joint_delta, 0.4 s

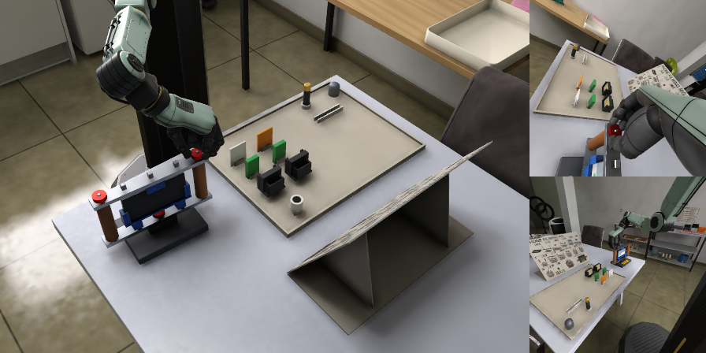R joints -3 20 77 38 -98 -90, 559 152 954, 0 1 -100, -14 99 1, 18, tips 18 35 148, 32 72 150, 8 73 150, -14 52 67. Torso joints 837. Base. Camera 1455 265 1778, -70 3 -71, 4 100 1

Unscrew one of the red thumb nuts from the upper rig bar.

R498513482499478463493t500502499i499499500m500499499r500499500
